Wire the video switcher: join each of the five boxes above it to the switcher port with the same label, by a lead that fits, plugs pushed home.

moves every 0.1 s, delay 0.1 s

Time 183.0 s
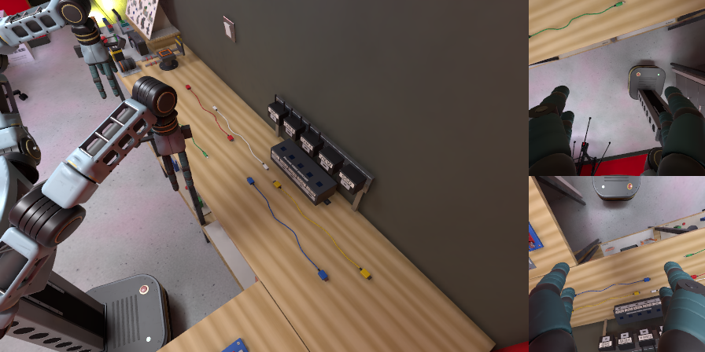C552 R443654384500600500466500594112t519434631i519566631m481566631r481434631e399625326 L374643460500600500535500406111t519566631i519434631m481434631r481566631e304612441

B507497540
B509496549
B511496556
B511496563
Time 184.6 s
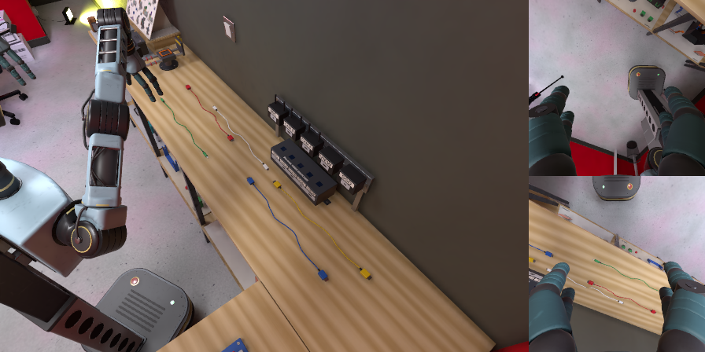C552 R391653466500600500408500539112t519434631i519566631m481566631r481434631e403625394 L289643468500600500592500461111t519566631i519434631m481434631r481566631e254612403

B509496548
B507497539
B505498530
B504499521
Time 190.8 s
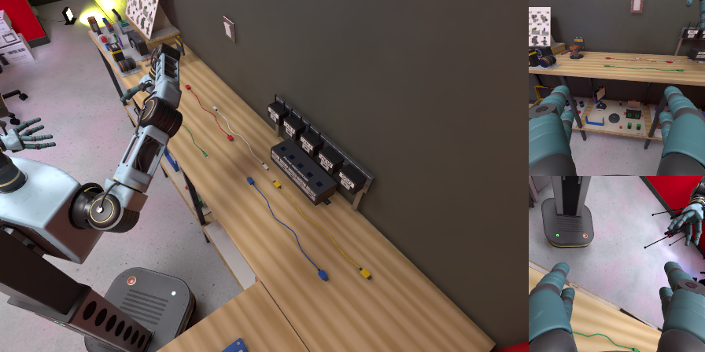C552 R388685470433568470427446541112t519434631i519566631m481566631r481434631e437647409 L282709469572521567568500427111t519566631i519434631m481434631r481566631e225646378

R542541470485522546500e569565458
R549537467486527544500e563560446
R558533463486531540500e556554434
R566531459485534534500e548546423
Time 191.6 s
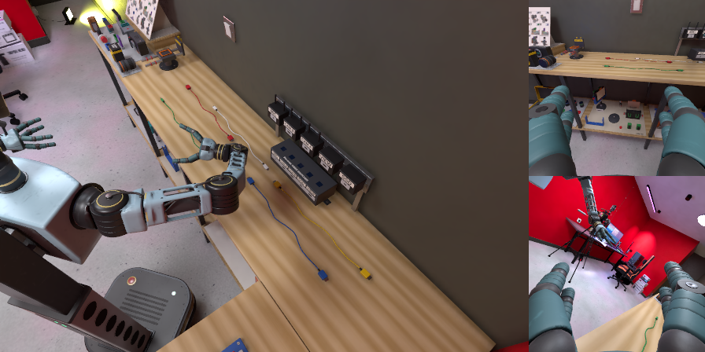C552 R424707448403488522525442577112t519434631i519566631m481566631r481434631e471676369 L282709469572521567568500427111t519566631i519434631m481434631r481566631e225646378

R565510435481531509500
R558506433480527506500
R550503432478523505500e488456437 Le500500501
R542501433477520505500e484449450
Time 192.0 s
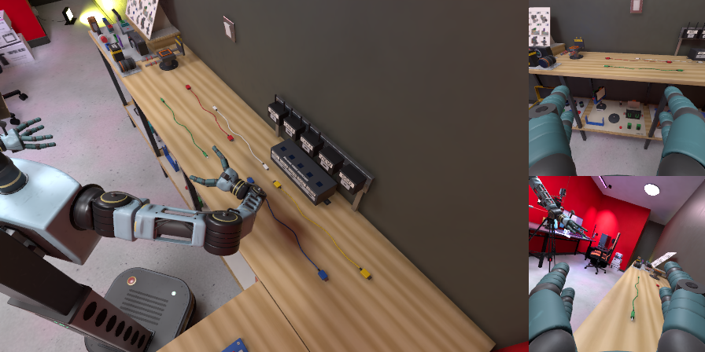C552 R450712425423488563563467570112t519434631i519566631m481566631r481434631e472666333 L282709469572521567568500427111t519566631i519434631m481434631r481566631e225646378

R535498437477517504500e481447461
R527494444478515503500e480447473
R521491452481512502500e479451481
R515489461483510501500e481455490
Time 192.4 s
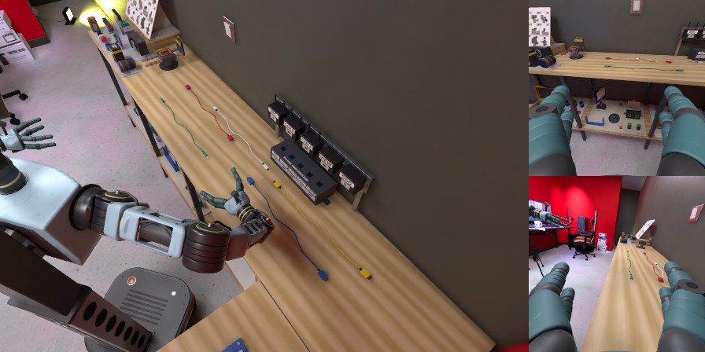C552 R463711404439505579579489561112t519434631i519566631m481566631r481434631e465648321 L282709469571521567568500427111t519566631i519434631m481434631r481566631e225646378

R511490469486508500500e483462496
R508491476489506500500e486470499
R505493484492504500500e489479500
R503495490495502500500e493487501
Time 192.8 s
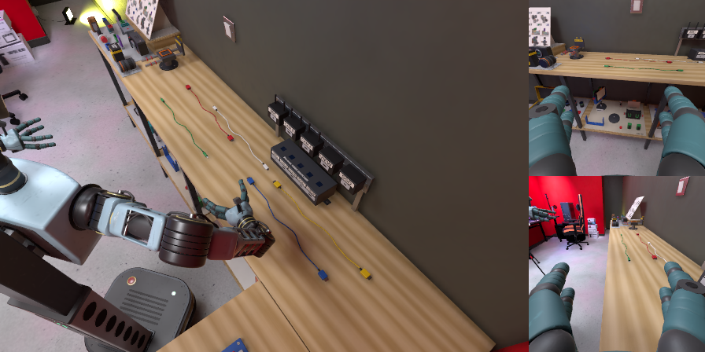C552 R467708394447517583584498554112t519434631i519566631m481566631r481434631e461638320 L282709469571521567568500427111t519566631i519434631m481434631r481566631e225646378

hold
hold
hold
hold
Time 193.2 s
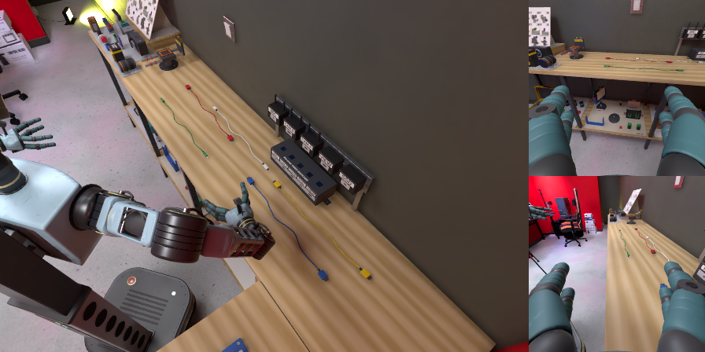C552 R468707392448521583585500553112t519434631i519566631m481566631r481434631e459634320 L282709469571521567568500427111t519566631i519434631m481434631r481566631e225646378

B507496501
B519490502
R502501502 B533483503
R505503505 B543477504
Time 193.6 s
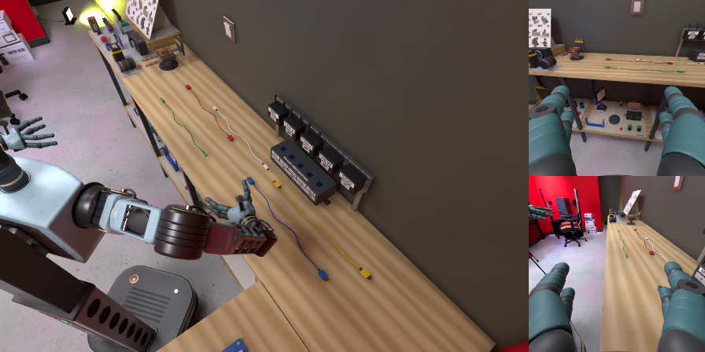C552 R472706398448521583585499553112t519434631i519566631m481566631r481434631e465634327 L286708474571520567569500427111t519566631i519434631m481434631r481566631e231647384

B548474505
L502500501500500500500 B547475505
L499499498 B540479504
B529484503
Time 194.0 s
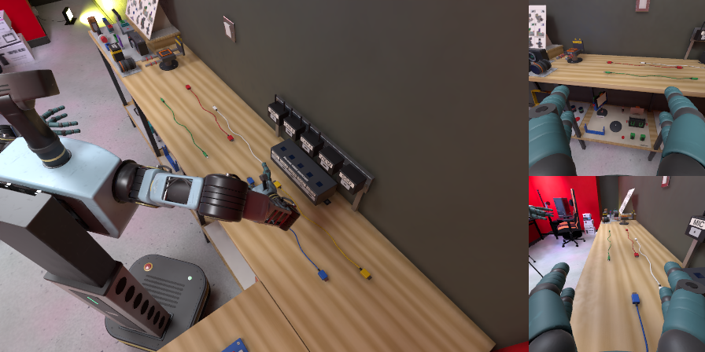C552 R489708418447521582584501555112t519434631i519566631m481566631r481434631e480634345 L301709492570522568570500428111t519566631i519434631m481434631r481566631e246646398

B515492502
hold
hold
hold
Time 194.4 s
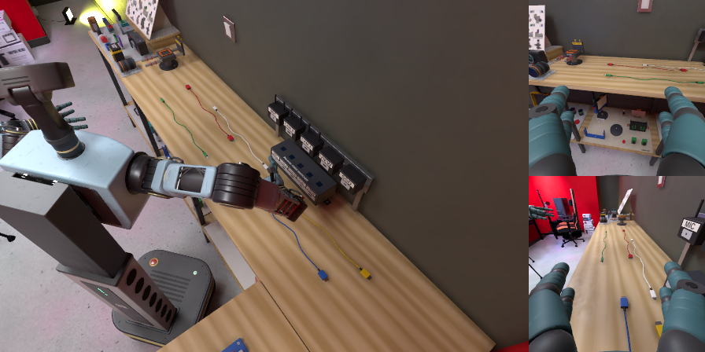C552 R490707420446521582584500555112t519434631i519566631m481566631r481434631e483634349 L303709493570521568570500428111t519566631i519434631m481434631r481566631e249646401

hold
hold
hold
hold
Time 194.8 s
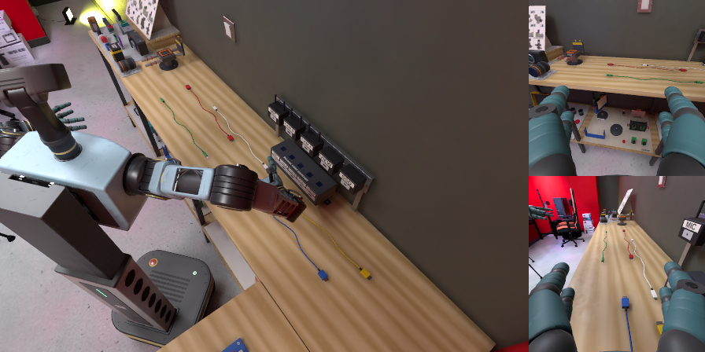C552 R491707421446521582584500555112t519434631i519566631m481566631r481434631e483634349 L303709494570521568570500428111t519566631i519434631m481434631r481566631e248647401

hold
R502501501t500507500i500493500m500493500r500507500 Lt500493500i500507500m500507500r500493500
R505504503t500512500i500488500m500488500r500512500 Lt500488500i500512500m500512500r500488500
R508506504t500511500i500489500m500489500r500511500 Lt500488500i500512500m500512500r500488500
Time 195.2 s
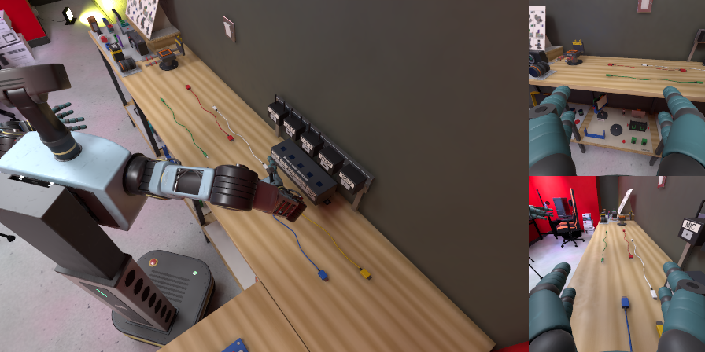C552 R491708421446521582584500555103t519441631i519560632m481560632r481440632e484635349 L303709494570521568570500428103t519559631i519440631m481440631r481560631e248647401

R509507505t500511500i500489500m500489500r500511500 Lt500489500i500511500m500511500r500489500
R509506504t500511500i500489500m500489500r500511500 Lt500489500i500511500m500511500r500489500
R508506505t500511500i500489500m500489500r500511500 Lt500489500i500511500m500511500r500489500
R510507505t500511500i500489500m500489500r500511500 Lt500489500i500511500m500511500r500489500
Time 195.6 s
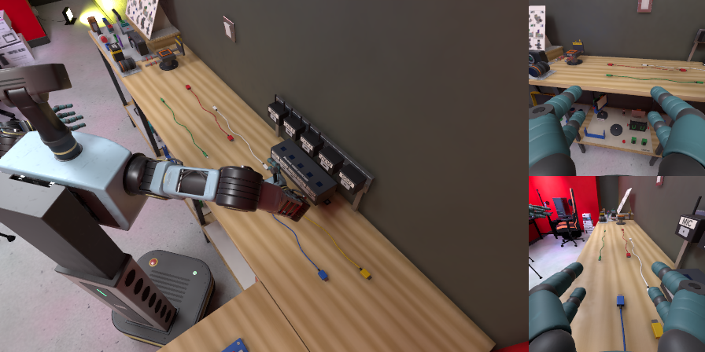C552 R494710423446521582584500555079t519453631i519549632m481549632r481451632e486637350 L303709494570521568570500428079t519547631i519451631m481451631r481548631e248646401

R511509506t500511500i500490500m500490500r500510500 Lt500489500i500511500m500511500r500489500
R513510507t500511500i500489500m500489500r500511500 Lt500489500i500511500m500511500r500489500
R513510507t500505500i500489500m500489500r500511500 Lt500495500i500511500m500511500r500489500
R513510507t500505499i500496499m500496499r500504499 Lt500495500i500505500m500505500r500495500
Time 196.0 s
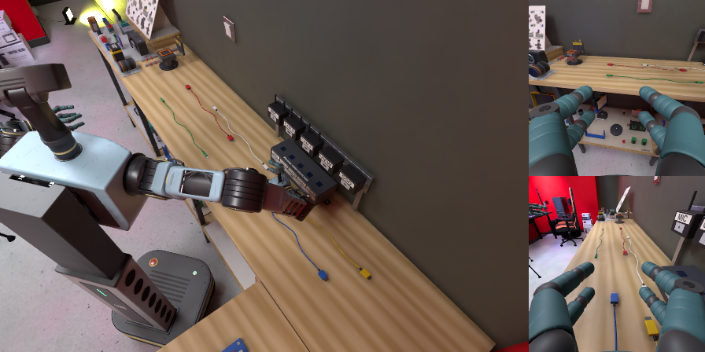C552 R499713425446521582583500555051t519467631i519535632m481535632r481465632e489643353 L303709494570521568570500428051t519533631i519466632m481466632r481534632e248646401

R513509507t500501499 Lt500499499i500501499m500501499r500499499
R512509507t500511498i500485497m500485497r500515497 Lt500488498i500514497m500514497r500486497
R510509506t500501500i500497500m500497500r500503500 Lt500499500i500502500m500502500r500498500
R510509506t500512498i500481496m500481496r500519496 Lt500491498i500516497m500516497r500484497
